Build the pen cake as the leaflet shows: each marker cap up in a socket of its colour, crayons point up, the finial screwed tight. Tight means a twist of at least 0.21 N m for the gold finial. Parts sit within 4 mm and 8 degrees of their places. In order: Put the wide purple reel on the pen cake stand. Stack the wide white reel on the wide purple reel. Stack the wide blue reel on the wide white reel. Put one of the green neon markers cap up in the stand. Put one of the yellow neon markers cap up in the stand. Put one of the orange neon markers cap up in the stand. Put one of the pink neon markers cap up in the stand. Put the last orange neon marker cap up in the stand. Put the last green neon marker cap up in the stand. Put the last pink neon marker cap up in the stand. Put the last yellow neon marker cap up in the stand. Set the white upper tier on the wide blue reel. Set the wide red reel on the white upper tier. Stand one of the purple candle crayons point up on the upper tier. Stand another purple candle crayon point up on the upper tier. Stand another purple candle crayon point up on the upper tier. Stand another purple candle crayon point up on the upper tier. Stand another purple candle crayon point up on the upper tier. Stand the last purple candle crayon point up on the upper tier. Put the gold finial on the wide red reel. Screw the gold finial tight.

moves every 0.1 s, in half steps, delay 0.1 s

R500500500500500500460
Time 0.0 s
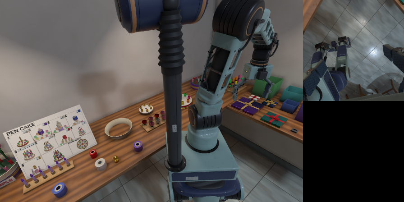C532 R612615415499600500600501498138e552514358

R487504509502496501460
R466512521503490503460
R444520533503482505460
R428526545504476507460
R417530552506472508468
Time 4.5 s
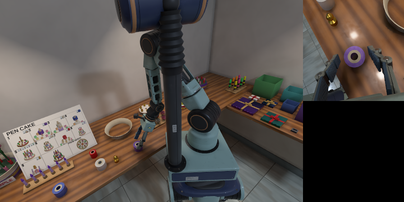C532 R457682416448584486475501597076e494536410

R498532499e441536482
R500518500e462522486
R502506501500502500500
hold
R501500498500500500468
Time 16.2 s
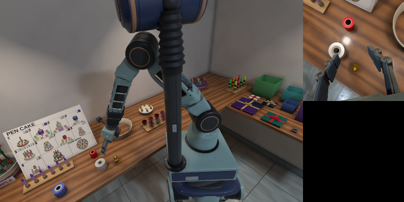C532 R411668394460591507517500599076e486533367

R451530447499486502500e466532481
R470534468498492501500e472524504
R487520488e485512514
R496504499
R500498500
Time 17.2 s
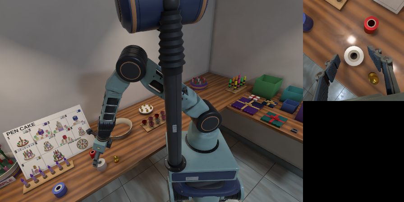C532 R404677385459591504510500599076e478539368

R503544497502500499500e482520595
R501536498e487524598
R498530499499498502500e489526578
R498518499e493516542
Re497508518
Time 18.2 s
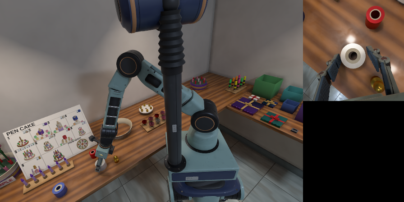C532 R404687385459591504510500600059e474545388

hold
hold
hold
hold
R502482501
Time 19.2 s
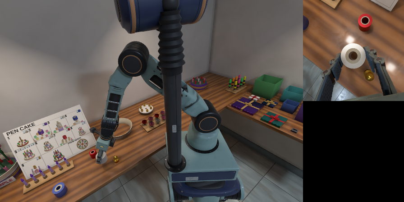C532 R410672392459591506515500599056e484534371

R571468576501518498500
R572476578501520498500
R574480579500520500500
R574480579500518500500e544476534
R574480579501518498500e539480516
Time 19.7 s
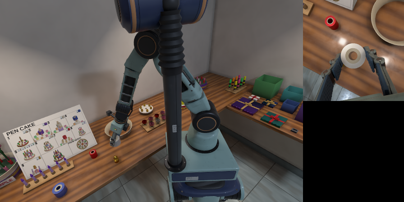C532 R430664414460591513533500595056e498525381

R573480575501518498500e536482513
R572480578501520498500
R572480578500520500500
R571482576500518500500
R574478579501518498500
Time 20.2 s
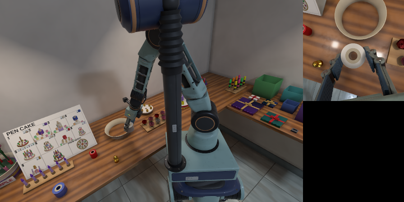C532 R449657435463591520549500587056e508520386

R573478577501518498500
R569478575501520498500
R570480578501520498500
R572478580500518500500
R570478578500518500500
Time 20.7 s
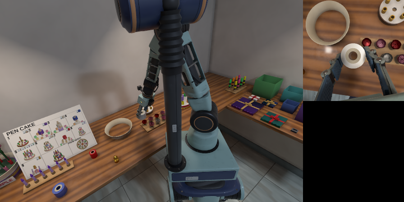C532 R469651456468591525563500578056e514518389

R572476578502520499500
R571478576502520499500
R572478578500518500500
R572478578500518500500e491510522
R572478578501520498500
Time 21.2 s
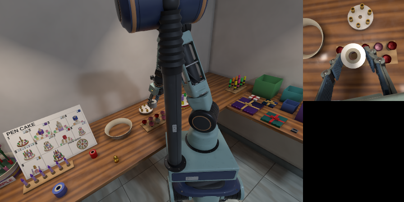C532 R489645478473591531576501565056e515519394

R569476575501520498500
R570476578502518499500
R572478578502518501500
R571478576502518501500
R571476576501520498500e487522544
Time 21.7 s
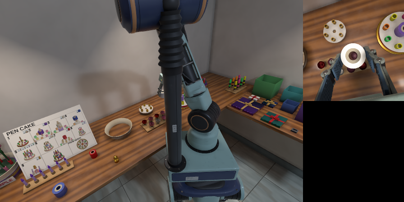C532 R508638500479591535586500551056e513523404

R571476576501520498500e485526548
R568476577502518501500e493528550
R571476576502518501500
R573476577502518499500
R572476578502520499500
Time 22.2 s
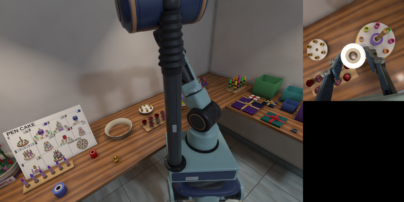C532 R528632522486591538594500535056e511532419

R571478576502520501500
R571480576502518501500
R557494561502514499500e513538552
R535516538502510499500e503532537
R512522516
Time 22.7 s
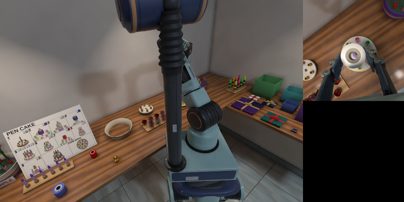C532 R544630539492591540598500521056e515542434

R503512505
hold
hold
R499512498
R501524498
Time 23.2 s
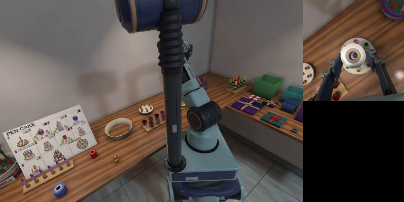C532 R544632539492591540598500520056e515543434

R500530500
R500532500
R498540499
R500548500
R500558500e500520519
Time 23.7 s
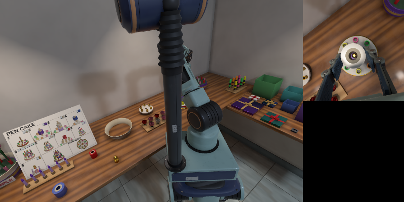C532 R544643539492591540598500520056e515546437

R500566500e499526523
R498570499e501528523
R500568500e504526522
R500568500e506528523
R500564500e506528523
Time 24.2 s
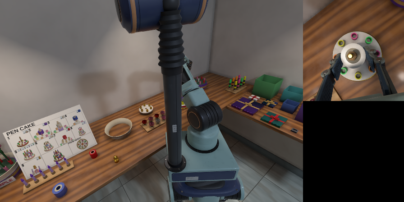C532 R544662540492591540598500520056e516553443

R498548499e505520516
R499532498e503514511
R498514499e501506504
Re501504502
R500502500
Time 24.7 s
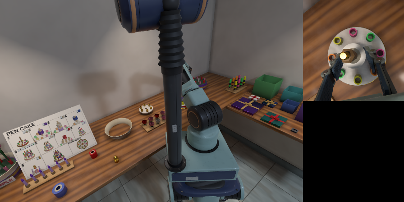C532 R544669539492591541598500520056e517556446

hold
R500502500500500500515
hold
hold
hold
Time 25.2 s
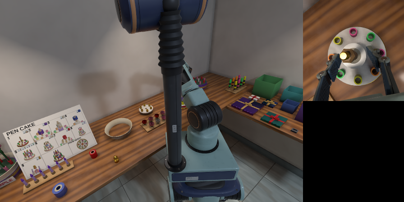C532 R544670539492591541598500520072e517556446

hold
hold
R500474500
R500444500
R500410500e492464472
R498392499e489460467
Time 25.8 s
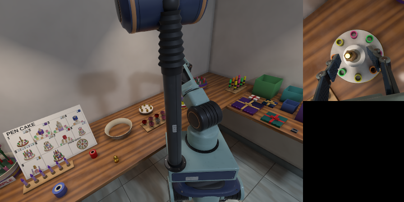C532 R544658539492591541598500520072e516551442

R497382497e493456462
R489382488500498500500e494454456
R462410461499490502500e486448443
R441440440498486501500e485444433
R455472457498490499500e506456452
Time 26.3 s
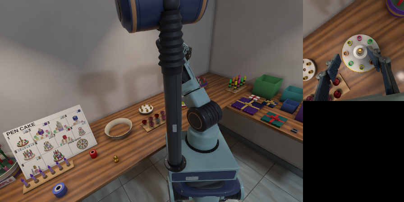C532 R536631532489591540597500526072e513537427

R485494487e531472480
Re544478493
Re545482495
Re541484496
Re539486495
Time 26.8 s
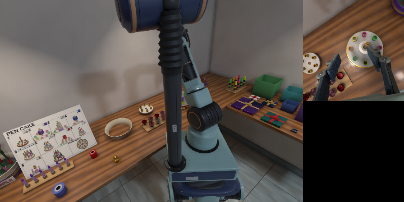C532 R535631530489591540596500527072e523531424

R495500496500498500504e538486493
R464502466502492501500e526476470
R429508430500484500500e508466448
R410514412500480500500e495466440
R408518411500480500500
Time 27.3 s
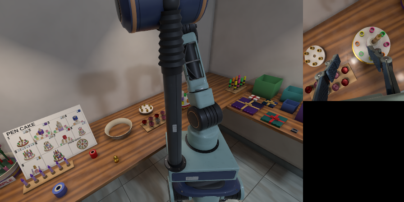C532 R522632517485591539593500537076e528524414

R413520415498480501500
R412520412498480501500
R412522412498480499500
R410522410498480499500
R412520412499480502500
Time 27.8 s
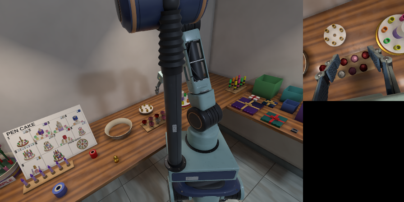C532 R498638493479591535585499553076e527518401

R410520412499480502500
R410520412498480499500
R410520412498480499500
R410520412498480501500
R410520412499480502500
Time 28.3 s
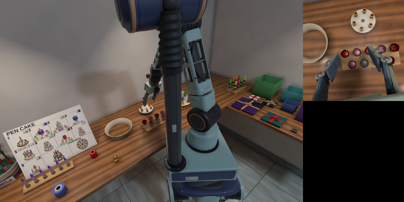C532 R474644468472591530573500568076e524517394

R413518415500480500500
R410520412498478499500
R412518412498480501500
R414518413499480502500
R412518412499480502500
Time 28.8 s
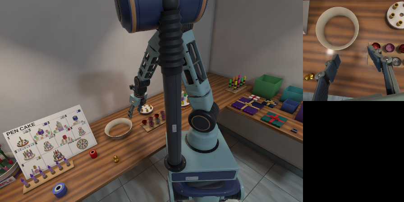C532 R450649444467591525559499581076e515518389

R412518412499480502500
R412520412498480499500
R412520412498480499500
R412518412499480502500
R412518412499480502500
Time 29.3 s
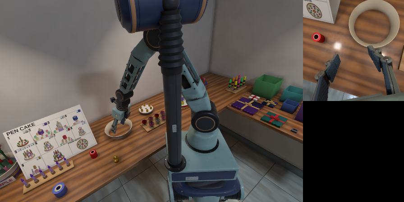C532 R425655420464591518543499590076e501523381

R412520411499480502500e448528465
R414520413499480502500
R412518412499480502500
R410518412499480502500
R412520412500480500500
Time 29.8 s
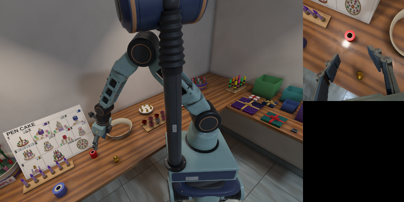C532 R404660398461591511527500596076e489530373

R412520411500480500500
R412520411499480502500
R412520412499480502500
R412518412499480502500
R410518410499480502500
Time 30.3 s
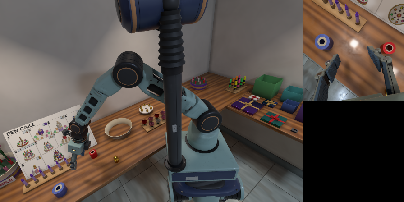C532 R377666371460592503507500600076e473546362

R415520416499480502500
R421522422499482502500
R440528442499486502500
R464532466499492502500
R485522487
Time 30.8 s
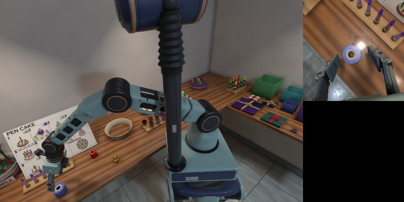C532 R360673353461592498493500600076e463563357

hold
hold
hold
hold
hold
R502516499
